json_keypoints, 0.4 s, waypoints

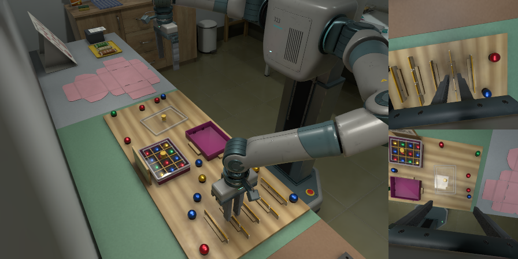R 500 -295 266, 0 0 -100, 0 -100 0, 128. L 629 336 41, 0 0 -100, 100 0 0, 26. Base. Camera 965 698 791, -39 -66 -64, -85 53 -3
{"right": {"points": [500.1, -295.2, 386.4, 500.0, -221.3, 266.3, 499.8, -369.3, 266.4]}, "left": {"points": [629.6, 336.4, 160.8, 652.4, 336.2, 40.7, 606.5, 336.3, 40.8]}, "base": [0.0, 0.0, 0.000]}

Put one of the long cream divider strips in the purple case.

{"right": {"points": [499.8, -295.2, 386.2, 499.7, -221.3, 266.2, 499.6, -369.3, 266.3]}, "left": {"points": [629.6, 336.6, 160.6, 639.7, 336.4, 40.6, 619.7, 336.5, 40.6]}, "base": [0.4, 0.2, 0.000]}
